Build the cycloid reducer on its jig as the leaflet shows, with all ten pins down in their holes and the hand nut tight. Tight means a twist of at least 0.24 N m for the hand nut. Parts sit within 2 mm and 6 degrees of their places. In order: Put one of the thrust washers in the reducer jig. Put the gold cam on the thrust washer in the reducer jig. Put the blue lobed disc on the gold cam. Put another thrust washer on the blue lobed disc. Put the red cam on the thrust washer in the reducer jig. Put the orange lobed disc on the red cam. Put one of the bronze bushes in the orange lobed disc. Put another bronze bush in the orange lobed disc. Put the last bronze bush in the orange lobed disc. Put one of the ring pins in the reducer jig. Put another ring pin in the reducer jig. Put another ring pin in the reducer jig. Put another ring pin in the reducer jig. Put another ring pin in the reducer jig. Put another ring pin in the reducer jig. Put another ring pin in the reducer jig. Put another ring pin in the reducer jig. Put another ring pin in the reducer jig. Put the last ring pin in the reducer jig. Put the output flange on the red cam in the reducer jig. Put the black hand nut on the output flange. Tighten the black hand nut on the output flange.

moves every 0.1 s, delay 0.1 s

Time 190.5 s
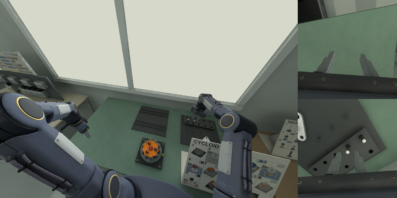C541 R597671385500600500432500573028e587587312 L397649338500600500413500549059e427541283

R500504499
R500508500
R500511499
R500511499
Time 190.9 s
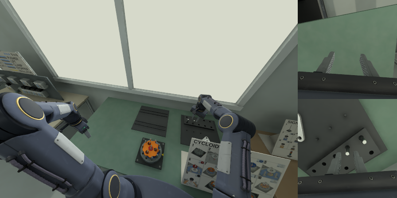C541 R597674386500600500432500573028e587588312 L397649338500600500413500549059e427541283

R500511499
R500509499
hold
hold
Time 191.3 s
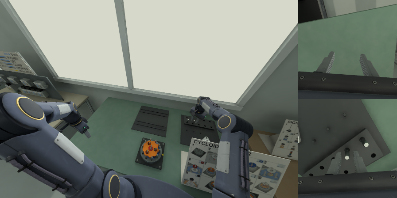C541 R596678386500600500432500573028e587590313 L397649338500600500413500549059e427541283

R501499499500500500472
hold
R500500499
hold
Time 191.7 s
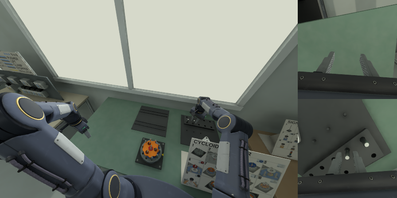C541 R597678386500600500432500573018e587591313 L397649338500600500413500549059e427541283

hold
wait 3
R500492498
R500483498
R497476497
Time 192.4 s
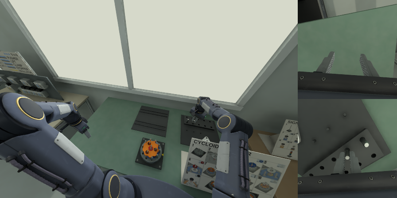C541 R596677386500600500432500573011e587590313 L397649338500600500413500549059e427541283

R493476494
R486481489
R478487483
R469491477500499500500
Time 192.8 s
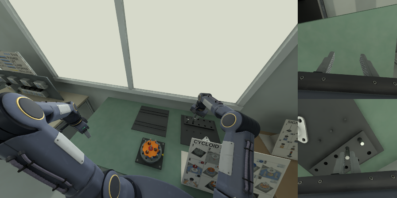C541 R593668383500600500432500573011e586582310 L397649338500600500413500549059e427541283

R463491473
R459491470e492472484
R457490469
R455490468500499501500
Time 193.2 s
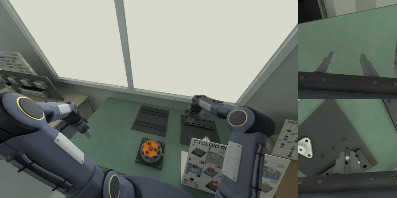C541 R578665373501600500431500572011e583569303 L397649338500600500413500549059e427541284

R456490468
R455490467
R457490468
R457491469
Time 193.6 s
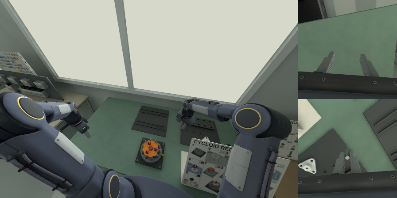C541 R558661359500600501430499572011e576558296 L397649338500600500413500549059e427541284

R456490468
R455490468499499500500
R455490468
R457491468500499500500
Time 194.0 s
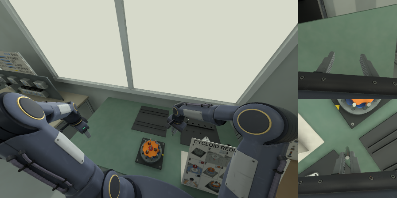C541 R539657346500600500430500571011e568551290 L397649338500600500413500549059e427541284

R457491468
R456490468
R457490468e484494492
R459491469500499501500
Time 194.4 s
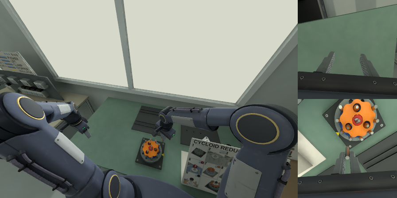C541 R520653332500600501429500571011e560546285 L397649338500600500413500549059e427541284

R460492470
R463497473
R468506476
R477518483
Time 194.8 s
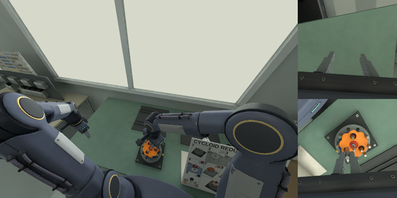C541 R502650320500600501429499570011e552544282 L397649338500600500413500549059e427541284

R486525489
R494523495
R499516498
R501508498
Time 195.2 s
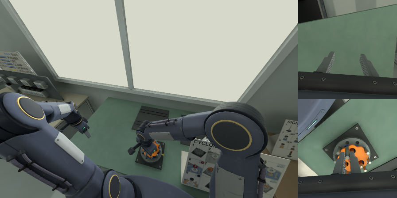C541 R495659315500600500429499570011e544547285 L398649338500600500413500549059e427541284

hold
hold
hold
R501505500500499499500
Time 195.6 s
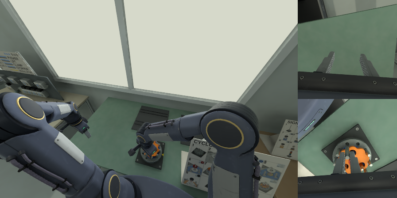C541 R495662315500600500429499570011e543548286 L398649338500600500413500549059e427541284

R501510500
R501513499501500499500
R501513499
R501514499
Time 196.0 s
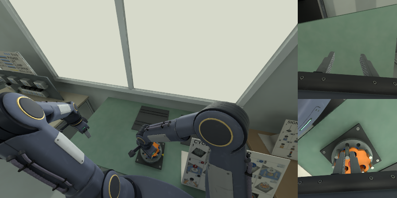C541 R495667315501600501429500570011e539550288 L398649338500600500413500549059e427541284

R501514499
R501514499
R501512499
R501509499
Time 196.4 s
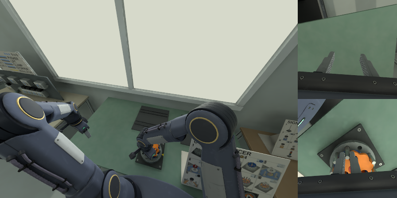C541 R495673315501600501428500570011e536552291 L398649338500600500413500549059e427541284

R501507499
hold
hold
R501501499500500500510
R501501499500500500509
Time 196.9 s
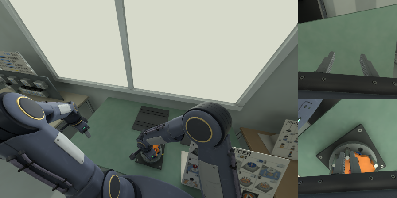C541 R495675315501600501428500570011e535553292 L398649338500600500413500549059e427541284

hold
hold
R500498499
R500492499
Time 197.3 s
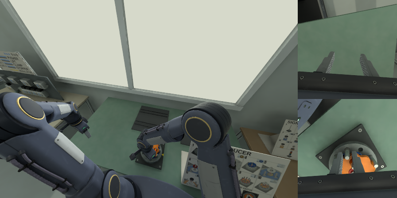C541 R495675315501600501428500570020e535553292 L398649338500600500413500549059e427541284

R501484499
R502474499
R504466501e522487488
R511463508
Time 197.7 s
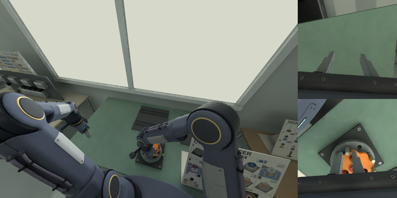C541 R496669315501600501429500570020e539550289 L398649338500600500413500549059e427541284

R520465515500501500508
R529476522500502500500
R534489526500503500500
R538500530500503500500
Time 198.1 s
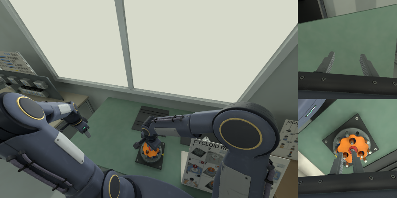C541 R503655322501600501429500571020e550546285 L398649338500600500413500549059e427541284

R539506530500503500500
R539508531500503500500
R540508532500503500500
R541508532500503500500
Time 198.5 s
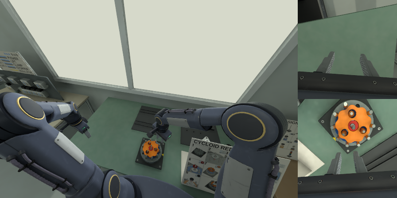C541 R519657335500600501433500574028e558549289 L397649338500600500413500549059e427541284

R541508531500503500500
R540508531500503500500
R540508531501503500500
R540508531501503500500
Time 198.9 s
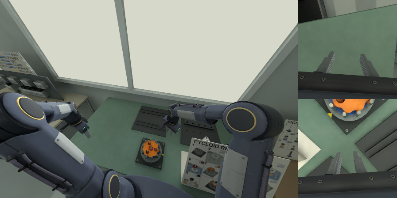C541 R539661351500600500437500577028e567556296 L397649338500600500413500549059e427541284

R541508532500503500500e518520516
R540508531500503500500
R540508531
R540508531501502500500
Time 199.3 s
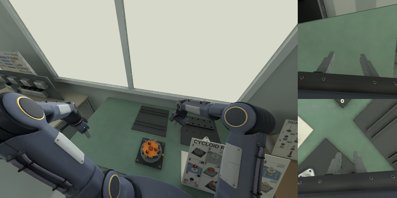C541 R554664364500600500440500580028e573562301 L397649338500600500413500549059e427541284

R540508532501503500500
R538508531500503500500
R538508529500503500500
R534507525501503500500
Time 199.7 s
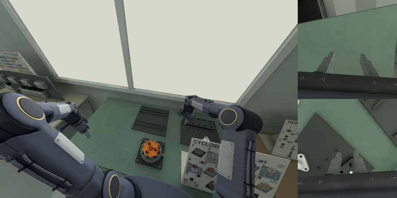C541 R573669380500600499443500582028e579577310 L397649338500600500413500549059e427541283

R527505521
R519503515500501499500
R513503509500501499500
R506501503
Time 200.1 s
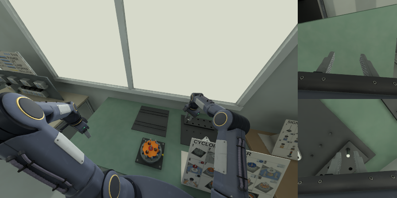C541 R583671388500600499445500584028e580586315 L397649338500600500413500549059e427541283

hold
R501499499
hold
R500500499
R500504499
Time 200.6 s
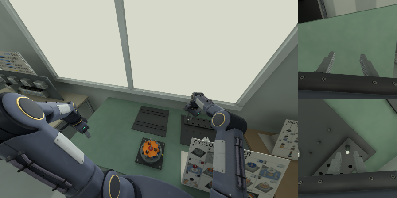C541 R585671389500600500446500584028e580587315 L397649338500600500413500549059e427541283

R500508500
R501511500
R501512499
R501510498
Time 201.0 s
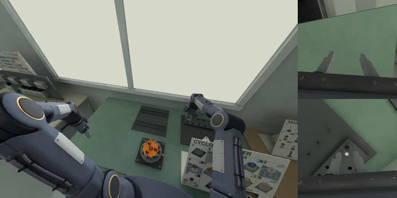C541 R585675389500600500446500584028e580589316 L397649338500600500413500549059e427541283

R500509498
R500505499
hold
hold
